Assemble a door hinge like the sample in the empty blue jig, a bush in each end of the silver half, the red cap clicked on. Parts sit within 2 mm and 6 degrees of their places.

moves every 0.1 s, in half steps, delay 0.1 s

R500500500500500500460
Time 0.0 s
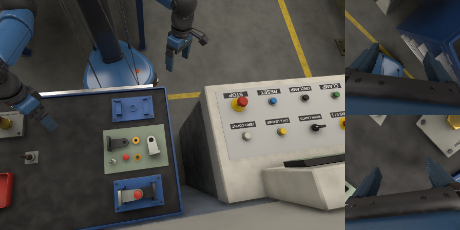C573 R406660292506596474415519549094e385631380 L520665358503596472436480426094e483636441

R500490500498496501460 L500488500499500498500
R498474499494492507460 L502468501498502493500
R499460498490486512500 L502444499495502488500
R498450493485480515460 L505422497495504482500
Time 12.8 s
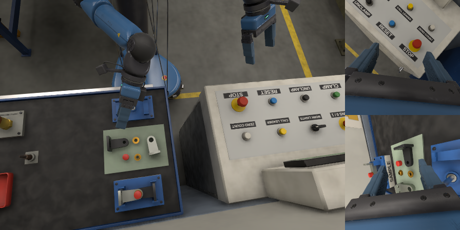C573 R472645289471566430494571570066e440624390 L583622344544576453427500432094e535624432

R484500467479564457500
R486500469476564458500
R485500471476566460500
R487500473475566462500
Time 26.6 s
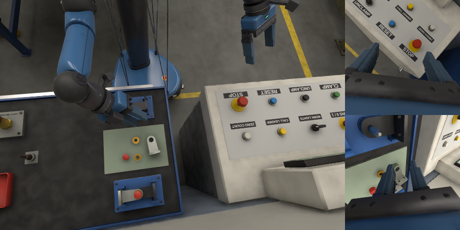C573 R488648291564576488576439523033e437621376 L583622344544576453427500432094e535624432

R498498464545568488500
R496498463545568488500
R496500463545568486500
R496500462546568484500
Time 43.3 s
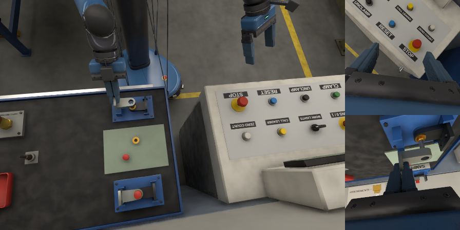C573 R466645306509576435599500514007e427623412 L583622344544576453427500432094e535624432

R500508500
R500508500
R499508502
R499510502
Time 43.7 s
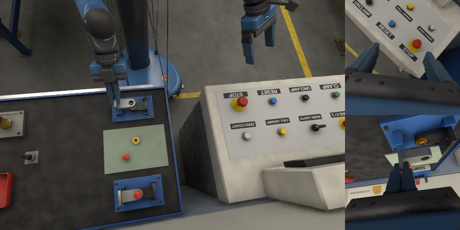C573 R466647306509576435599500514007e426623413 L583622344544576453427500432094e535624432

R499510502
R500508500
R500508500
R499510502
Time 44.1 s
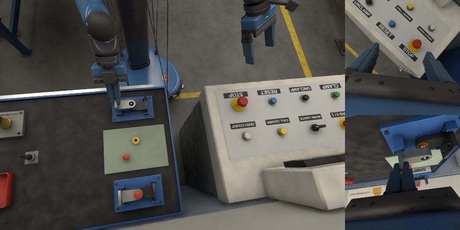C573 R466649306509576435599500514007e426623413 L583622344544576453427500432094e535624432

R499510502
R500508500
R499508502
R499506502
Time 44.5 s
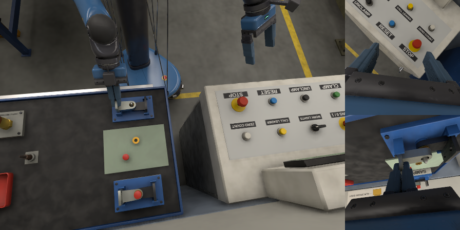C573 R466652306509576435599500514007e426623414 L583622344544576453427500432094e535624432

hold
hold
R500500500500502500517
hold
hold
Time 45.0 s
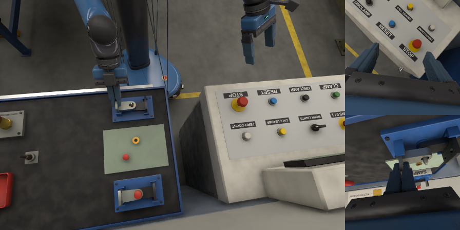C573 R466653306508576435599500513007e426623414 L583622344544576453427500432094e535624432

hold
hold
hold
R499496502499496502514
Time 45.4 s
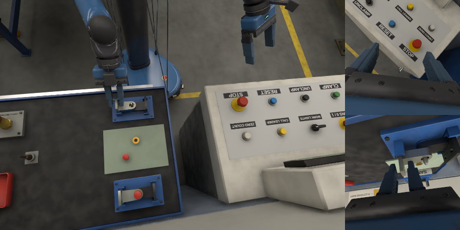C573 R466653306508576435599500513024e426623414 L583622344544576453427500432094e535624432

R501480502500488508500
R504468499497478520500
R510472488494460536500
R512482478495446548500
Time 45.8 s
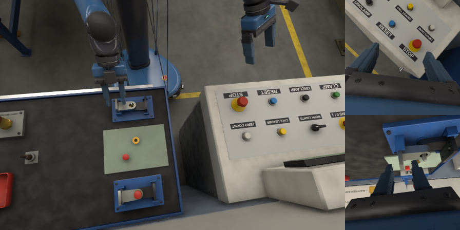C573 R467649306509576435597508522038e426623413 L583622344544576453427500432094e535624432

R516486473493440554500
R516488473493438554500
R516490473495438555500
R514490473495438555500
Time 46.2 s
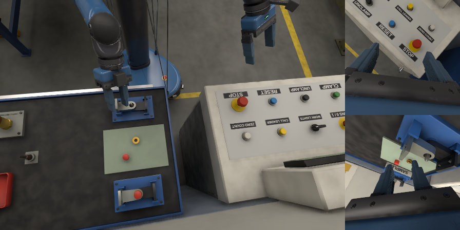C573 R470646301508576435568544559038e429624407 L583622344544576453427500432094e535624432

R513492475493438554500
R515494475493438554500
R516496473495438555500
R514500473495438555500
